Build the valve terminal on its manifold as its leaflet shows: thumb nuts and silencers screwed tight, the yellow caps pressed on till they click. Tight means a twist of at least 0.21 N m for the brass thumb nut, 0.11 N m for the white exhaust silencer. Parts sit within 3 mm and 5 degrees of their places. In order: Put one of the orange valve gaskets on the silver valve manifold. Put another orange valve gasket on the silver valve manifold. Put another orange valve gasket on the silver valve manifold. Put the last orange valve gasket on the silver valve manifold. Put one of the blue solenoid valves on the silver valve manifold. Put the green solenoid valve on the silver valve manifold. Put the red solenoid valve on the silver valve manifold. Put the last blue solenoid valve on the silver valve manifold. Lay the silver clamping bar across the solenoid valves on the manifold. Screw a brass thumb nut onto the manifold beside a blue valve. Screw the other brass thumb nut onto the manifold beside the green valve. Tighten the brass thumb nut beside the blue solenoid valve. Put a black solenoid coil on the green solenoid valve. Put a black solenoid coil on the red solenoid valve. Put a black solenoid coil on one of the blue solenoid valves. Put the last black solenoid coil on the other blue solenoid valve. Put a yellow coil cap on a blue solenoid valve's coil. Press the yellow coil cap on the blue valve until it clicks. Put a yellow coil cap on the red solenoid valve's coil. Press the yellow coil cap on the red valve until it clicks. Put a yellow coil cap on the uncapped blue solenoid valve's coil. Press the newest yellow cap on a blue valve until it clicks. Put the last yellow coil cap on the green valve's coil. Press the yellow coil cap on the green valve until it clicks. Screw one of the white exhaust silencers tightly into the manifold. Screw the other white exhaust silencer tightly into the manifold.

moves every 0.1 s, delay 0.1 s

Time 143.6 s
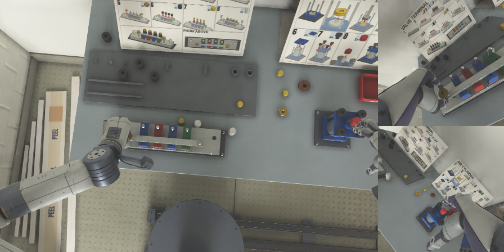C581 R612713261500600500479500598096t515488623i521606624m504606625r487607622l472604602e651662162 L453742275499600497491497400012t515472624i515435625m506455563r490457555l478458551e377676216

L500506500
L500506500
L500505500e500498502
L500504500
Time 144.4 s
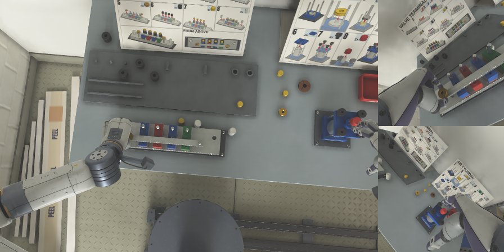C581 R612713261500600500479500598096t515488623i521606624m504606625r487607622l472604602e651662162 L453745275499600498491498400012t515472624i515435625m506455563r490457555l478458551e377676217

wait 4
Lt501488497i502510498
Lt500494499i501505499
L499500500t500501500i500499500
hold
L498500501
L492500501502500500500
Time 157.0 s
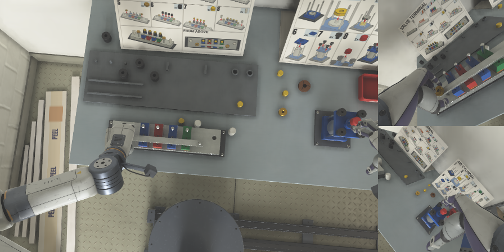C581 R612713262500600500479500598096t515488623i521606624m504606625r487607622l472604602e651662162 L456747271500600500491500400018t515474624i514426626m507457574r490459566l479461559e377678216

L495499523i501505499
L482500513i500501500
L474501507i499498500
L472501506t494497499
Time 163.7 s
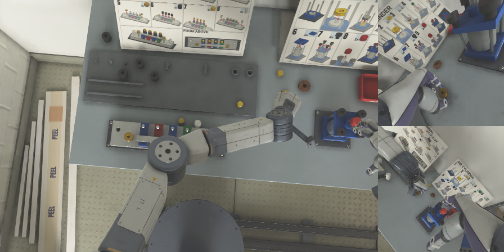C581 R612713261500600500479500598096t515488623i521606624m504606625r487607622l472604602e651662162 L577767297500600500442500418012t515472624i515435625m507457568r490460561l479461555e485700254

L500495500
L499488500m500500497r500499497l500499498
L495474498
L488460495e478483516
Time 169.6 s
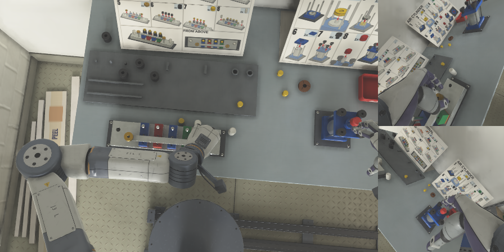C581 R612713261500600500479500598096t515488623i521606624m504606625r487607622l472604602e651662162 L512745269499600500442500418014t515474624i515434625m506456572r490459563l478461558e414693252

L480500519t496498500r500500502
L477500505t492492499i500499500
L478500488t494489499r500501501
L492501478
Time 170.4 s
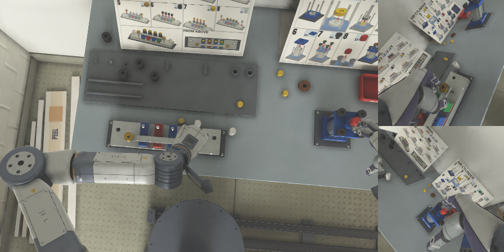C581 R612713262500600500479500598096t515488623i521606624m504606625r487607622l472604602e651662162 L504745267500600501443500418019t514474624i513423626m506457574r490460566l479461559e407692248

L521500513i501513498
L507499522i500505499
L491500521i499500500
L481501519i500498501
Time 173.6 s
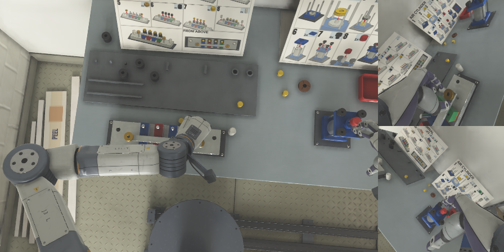C581 R612713261500600500479500598096t515488623i521606624m504606625r487607622l472604602e651662162 L504746274499600500443500418018t515478625i515432625m506457574r490460566l479461560e407691248

L509500479t501500500e507504504
L518499481
L521500481i501504500
L523501495i502510499
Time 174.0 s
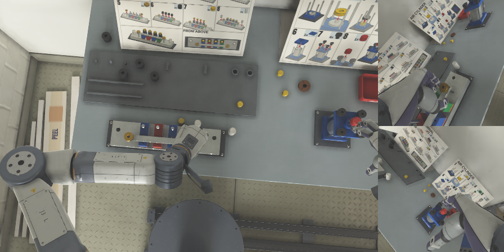C581 R612713262500600500479500598096t515488623i521606624m504606625r487607622l472604602e651662162 L504745268500600501443500418019t514474624i513423626m506456574r490460566l479461560e407692248

L521501512i502513499
L507500522i501506499
L491500520i500501500
L481500519i500498500
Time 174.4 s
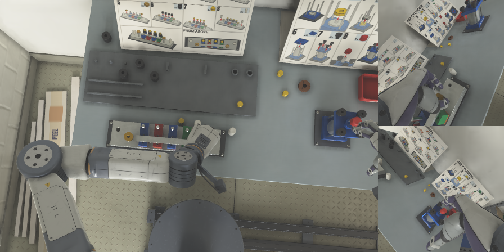C581 R612713261500600500479500598096t515488623i521606624m504606625r487607622l472604602e651662162 L512746269499600500442500418014t515475624i516434625m506457574r490460566l479461560e414694251

L479500519
L477500506t491493499
L479500488t493489498e479494487
L493501477t498496499
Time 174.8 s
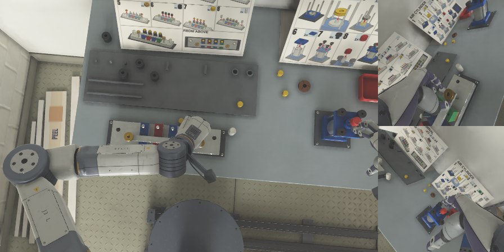C581 R612713261500600500479500598096t515488623i521606624m504606625r487607622l472604602e651662162 L504746274499600500443500418018t515477625i516432625m506457574r490460566l479461560e407691248

L509500479t501500500
L519500480
L520501480i501504500
L516501491t501501500i502510499
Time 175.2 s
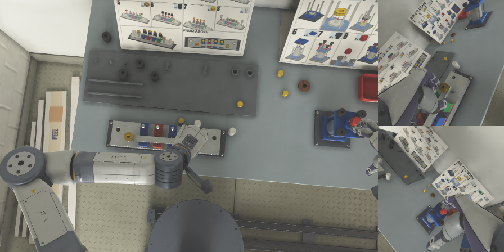C581 R612713262500600500479500598096t515488623i521606624m504606625r487607622l472604602e651662162 L504746268500600501443500418019t514474624i513423626m506457574r490460566l479461560e407693247

L509500507i502513499
L499500516i501509499
L492501514i500502499
L492501509i499499500
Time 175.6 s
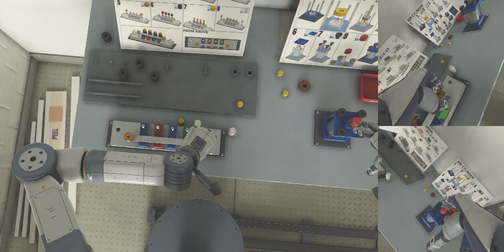C581 R612713261500600500479500598096t515488623i521606624m504606625r487607622l472604602e651662162 L509746267499600500442500418014t515475624i516434625m506457574r490460566l479461560e411694249

L496500503i499499500
Li499499500
hold
hold
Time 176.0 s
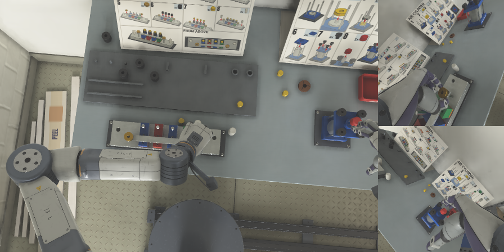C581 R612713261500600500479500598096t515488623i521606624m504606625r487607622l472604602e651662162 L507746270499600500442500418015t515475624i515432625m506457574r490460566l479461560e409693248

L494500504
L487499507
L482499503e483491492
L485499495
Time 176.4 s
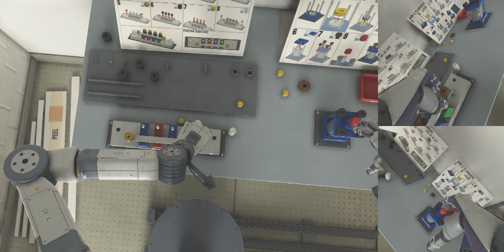C581 R612713262500600500479500598096t515488623i521606624m504606625r487607622l472604602e651662162 L504746271499600500442500418016t515475624i515432625m506456574r490460566l479461560e407692247

L498500489
L513501487
L520501483
L522501481
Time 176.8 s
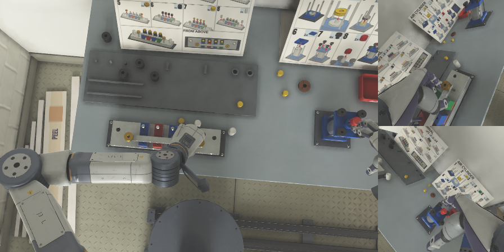C581 R612713261500600500479500598096t515488623i521606624m504606625r487607622l472604602e651662162 L502746269499600501443500418017t515475624i514429625m506456574r490460566l479461560e405692246

L523501494i502509499
L521500512i502513499
L507500522
L491500521i500501500e491490499
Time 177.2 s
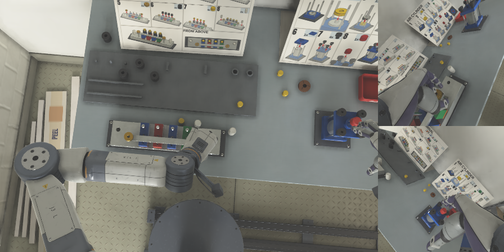C581 R612713261500600500479500598096t515488623i521606624m504606625r487607622l472604602e651662162 L511746267499600500442500418016t515475624i515432625m506457574r490460566l479461560e413695250

L482500519i500498500
L480500519
L477500505t493492499
L479500487t495489499
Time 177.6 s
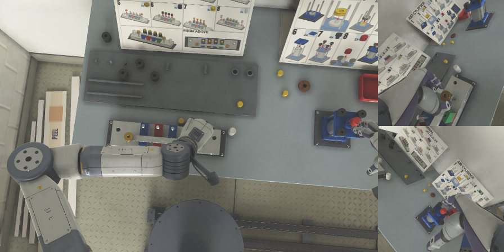C581 R612713261500600500479500598096t515488623i521606624m504606625r487607622l472604602e651662162 L506746273499600500442499418023t518482625i515432625m506457574r490460566l479461560e409692249

L493501477t499496500
L509500479t501500500
L518500481
L521500481i501504500
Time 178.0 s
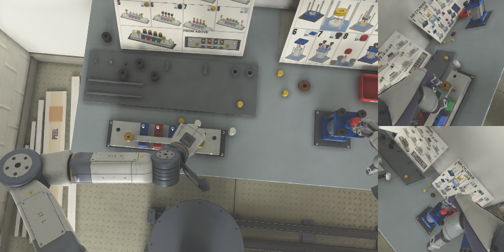C581 R612713261500600500479500598096t515488623i521606624m504606625r487607622l472604602e651662162 L502746269499600501443500418016t514473624i514428626m506457574r490460566l479461560e405693246

L524501494i502511499e522505513
L522500512i502514499e521500514
L507500522i501507499e507494508
L490500521i499500500
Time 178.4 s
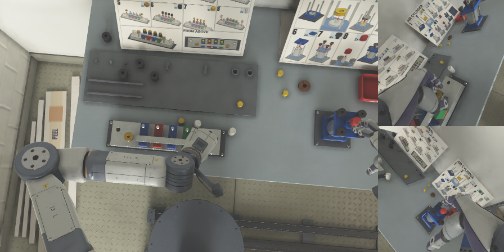C581 R612713261500600500479500598096t515488623i521606624m504606625r487607622l472604602e651662162 L511746267499600500442500418015t515474624i515432625m506457574r490460566l479461560e413695251

L481501519i499498500
L480500519i499497500
L478500505t492493499
L479500488t494490498
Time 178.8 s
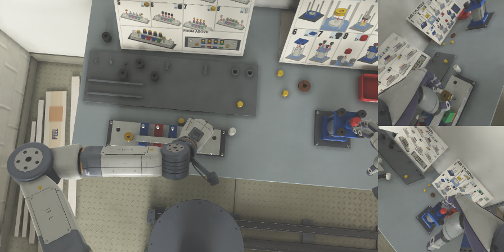C581 R612713261500600500479500598096t515488623i521606624m504606625r487607622l472604602e651662162 L506746273499600500442499418023t518482625i515433625m506457574r490460566l479461560e409692249

L493500477t498496499
L509500479t501500500
L518500481
L521501481i501504500
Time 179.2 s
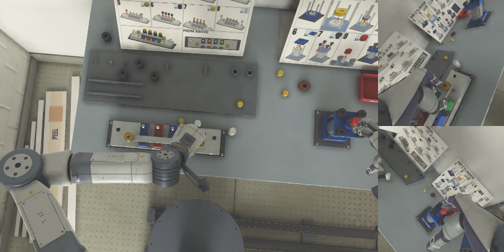C581 R612713261500600500479500598096t515488623i521606624m504606625r487607622l472604602e651662162 L502746269499600501443500418016t513473624i514428626m506456574r490460566l479461560e405693246

L524501494i502511499e521505512
L522500512i503514499e521499514
L507499523i501507499
L490501521i500501500
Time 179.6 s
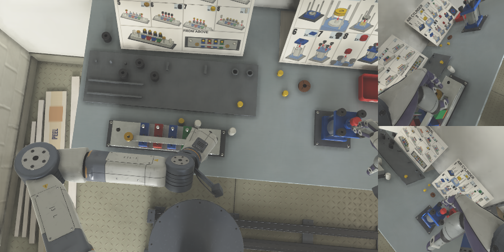C581 R612713261500600500479500598096t515488623i521606624m504606625r487607622l472604602e651662162 L511746267499600500442500418015t514475624i515432625m506457574r490460566l479461560e413695250

L481500519i499498500
L480500519
L478500505t493492499
L479500487t496490499
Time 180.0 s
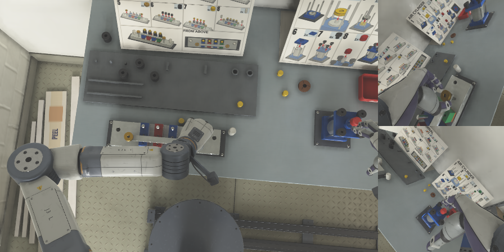C581 R612713261500600500479500598096t515488623i521606624m504606625r487607622l472604602e651662162 L506746274499600500442499418022t517482625i515433625m506457574r490460566l479461560e409692249

L493501476t500497500i500499500
L509500479t501500500
L519500481
L521500481t501501500i501504500e519508510
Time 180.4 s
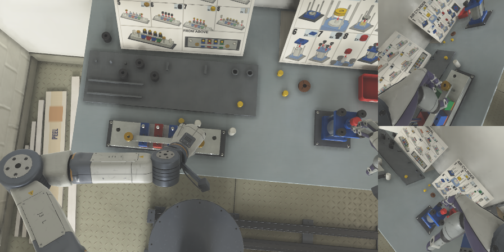C581 R612713261500600500479500598096t515488623i521606624m504606625r487607622l472604602e651662162 L502746269499600501443500418016t514473624i514428626m506456574r490460566l479461560e405693246

L523501494i502510499e521504513
L521500513i502514499
L508500522i501507499
L491500520i500501500
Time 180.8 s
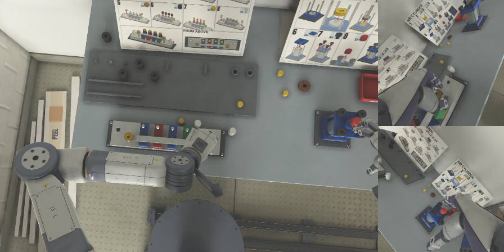C581 R612713261500600500479500598096t515488623i521606624m504606625r487607622l472604602e651662162 L511746267499600500442500418015t515474624i515432625m506457574r490460566l479461560e413695250

L481500519i500498500
L480500519t495497499i499498500
L477500506
L479500487t495490498
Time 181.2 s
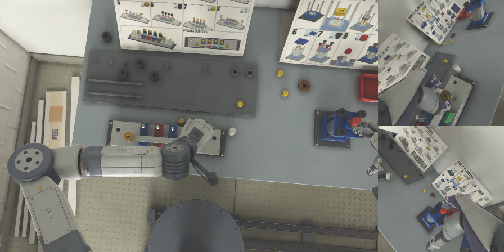C581 R612713261500600500479500598096t515488623i521606624m504606625r487607622l472604602e651662162 L506746273499600500442499418023t518482625i516433625m506457574r490460566l479461560e409693249

L493501477t499497500i500499500
L509500479t501500500
L518500481e517507509
L521500481
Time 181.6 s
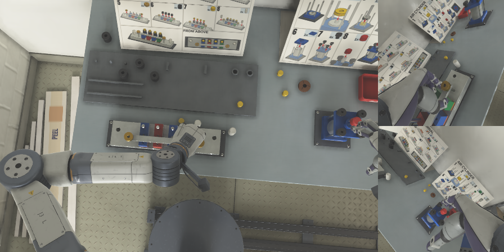C581 R612713261500600500479500598096t515488623i521606624m504606625r487607622l472604602e651662162 L502746269499600501443500418016t514474624i514429626m506456574r490460566l479461560e405693246

L524501494i502510499
L522501512i502514499
L507500522
L490500521i500501500
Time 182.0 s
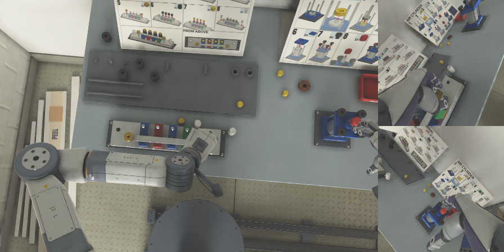C581 R612713261500600500479500598096t515488623i521606624m504606625r487607622l472604602e651662162 L511747267499600500442500418015t515475624i515432625m506457574r490460566l479461560e413696250

L481500520i500498500
L481499520t495498500
L485499509t492493499
L491500493t495490499
